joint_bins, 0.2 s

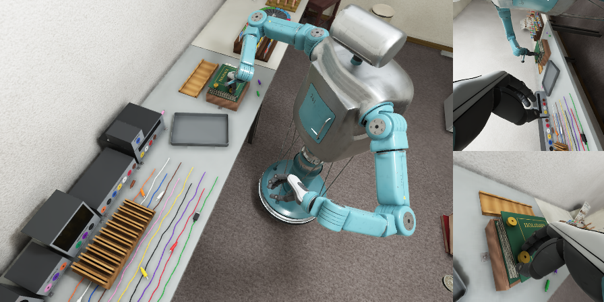R joints 82 63 -98 123 57 -110 154, 375 -374 128, 0 0 -100, -3 -100 0, 27, tips 16 26 124, 24 68 126, 6 68 125. L joints 27 61 -1 107 114 -73 -94, 468 293 301, 60 -33 -73, 25 94 -21, 15, tips 15 -32 125, 24 -62 125, 6 -62 126. Torso joints 324. Base. Camera 778 594 1110, -22 -51 -83, -95 31 5

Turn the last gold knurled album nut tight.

134 148 112 152 87 156 70 71 128 128 128 128 128 128 128 128 128 128 128 128 128 128 128 128 41 128 128 128 128 128 128 128 128 128 128 128 128 128
